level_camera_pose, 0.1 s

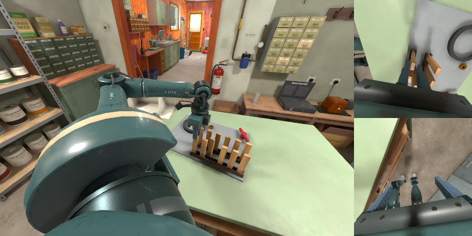R 390 311 -80, 0 100 0, 46 0 -89, 110. L 87 394 426, 0 100 0, 49 0 87, 19. Base. Head 63 35. Camera 1390, 0 58 81, 100 0 0
R597578230500600500546500411110 L522598357500600500549500587019 B500500500 E500500

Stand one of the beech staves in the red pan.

L522603356
